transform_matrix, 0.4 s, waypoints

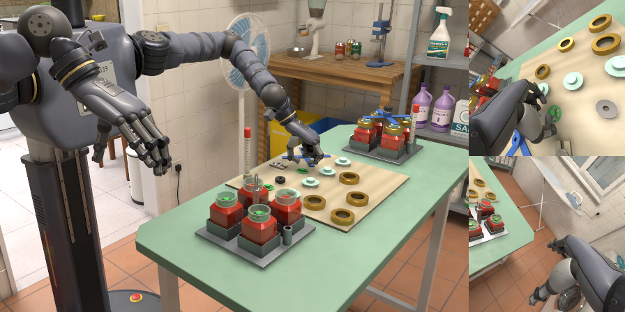R 490 -225 287, 1 0 -100, 94 34 0, 96, tips 15 -12 123, 21 106 124, 4 106 125, -13 107 122, -28 104 102. L 471 429 31, 0 0 -100, -97 -26 0, 12, tips 18 -28 107, 18 -66 108, 7 -43 74, -10 -40 66, -21 -39 59. Base. Camera 990 -634 557, -54 74 -39, 81 59 -1
right matrix: -0.339 0.941 0.005 0.490 0.941 0.339 -0.001 -0.225 -0.003 0.005 -1.000 0.287; gripper: 0.096; thumb: 0.015 -0.012 0.123; index: 0.021 0.106 0.124; middle: 0.004 0.106 0.125; ring: -0.013 0.107 0.122; little: -0.028 0.104 0.102
left matrix: 0.258 -0.966 0.000 0.471 -0.966 -0.258 -0.003 0.429 0.002 0.001 -1.000 0.031; gripper: 0.012; thumb: 0.018 -0.028 0.107; index: 0.018 -0.066 0.108; middle: 0.007 -0.043 0.074; ring: -0.010 -0.040 0.066; little: -0.021 -0.039 0.059
base: 0.000 0.000 0.000

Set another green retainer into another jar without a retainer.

left matrix: 0.258 -0.966 0.000 0.469 -0.966 -0.258 -0.002 0.427 0.002 0.001 -1.000 0.011; little: -0.021 -0.039 0.060
base: 0.000 0.000 0.001
